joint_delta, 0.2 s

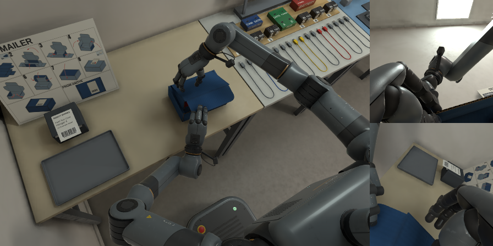R joints 62 27 -38 53 -91 78 126, 628 -2 1019, -10 4 -99, 17 99 2, 42, tips 17 17 124, 26 76 125, 6 76 125, -13 40 66. L joints 51 46 -98 88 -92 -78 162, 527 -5 987, 78 -61 -10, -13 0 -99, 0, tips 14 -35 123, 24 -49 124, 6 -53 125, -14 -43 56. Torso joints 701. Base. Camera 213 315 1791, 34 -26 -90, -49 -87 7

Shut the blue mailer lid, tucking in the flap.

R527471497407503495444499t501500500i500500500r500500500 L471528495560490477453500t502485495i499507497m500506497r500500500 B500500500
